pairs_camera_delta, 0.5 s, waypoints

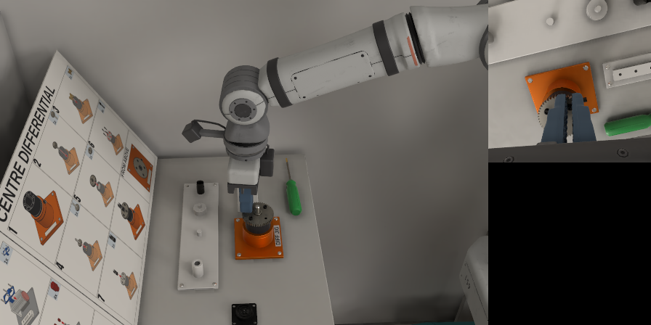R 4 69 1015, 1 75 66, 11 -65 75, 5. Base. Camera 794, -2 -76 -65

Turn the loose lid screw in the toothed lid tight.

position x=+5 y=-4 z=+4 rotation rx=+0.8 ry=+50.5 rz=+44.0 grip=-5 | base forward=+0 left=+0 turn_left=+0.0
